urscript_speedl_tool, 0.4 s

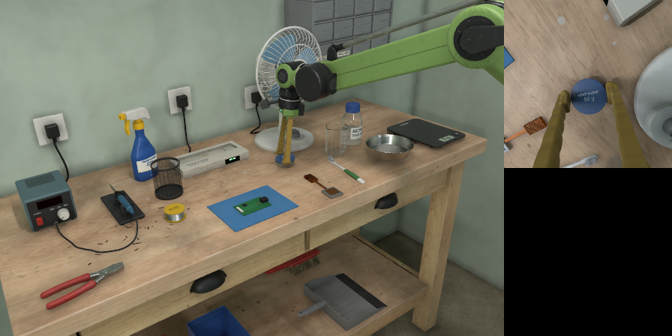R 73 603 1301, -12 99 -3, -20 0 98, 61. Camera 1517, -2 44 90, 100 4 0

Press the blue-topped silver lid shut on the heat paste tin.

speedl(in_tool([-0.007, 0.001, 0.007, -0.01, 0.27, 0.00]), a=5)
rq_move(122)
